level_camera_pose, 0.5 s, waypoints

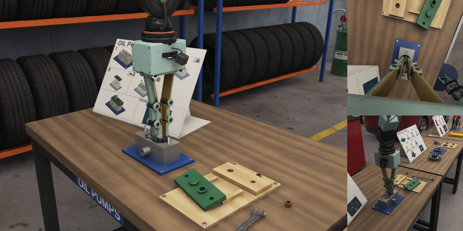R -39 373 913, -1 100 -1, -72 -1 -69, 11. Base. Camera 467, 0 34 94, 100 1 0
R490593478499600499428499431011 B500500500

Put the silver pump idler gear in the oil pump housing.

R490595478500600500428500431000
